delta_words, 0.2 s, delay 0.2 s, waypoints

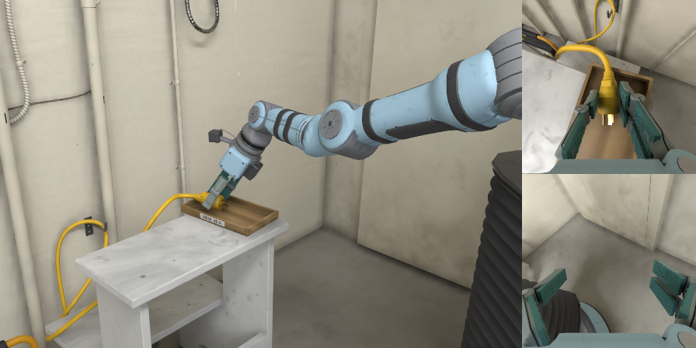R 876 523 869, -20 61 76, 96 29 2, 120. L -100 483 1089, -50 84 19, 36 0 93, 31. Camera 1017, 0 36 93, 100 -1 0

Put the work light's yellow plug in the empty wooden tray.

R right 0 tipaway 0 L left 1 down 4 near 1 tipaway 0 open 16
